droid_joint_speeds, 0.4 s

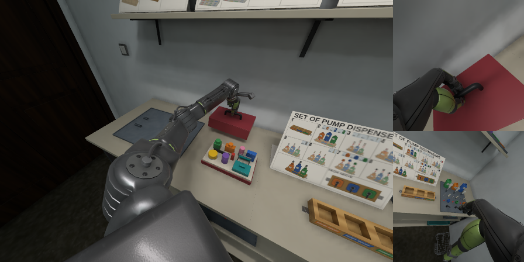R joints 120 72 -57 113 -81 115 -137, 334 -334 464, -1 0 -100, 100 0 -1, 96, tips 15 -12 123, 21 106 124, 4 106 125, -13 107 122, -28 104 102. L joints 63 49 -37 54 43 -69 21, 629 534 147, 0 0 -100, -89 -45 0, 6, tips 15 -37 124, 24 -57 126, 7 -58 125, -10 -42 56, -22 -41 51. Torso joints 462. Base. Head 58 40. Camera 69 73 590, 40 64 -65, 85 -53 0

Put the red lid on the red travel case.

[0.00, -0.01, 0.00, -0.01, 0.00, 0.00, 0.00, 0.00, 0.000, 0.000, 0.000, 0.000, 0.000, 0.000, 0.000, 0.000, 0.000, 0.000, 0.000, 0.000, 0.000, 0.000, 0.000, -0.19, 0.36, 0.04, 1.19, 0.09, -0.63, 0.68, 1.00, 0.000, 0.000, 0.000, 0.000, 0.000, 0.000, 0.000, 0.000, 0.000, 0.000, 0.000, 0.000, 0.000, 0.000, 0.000, -0.001, 0.000, 0.000, 0.000, 0.00, 0.00]
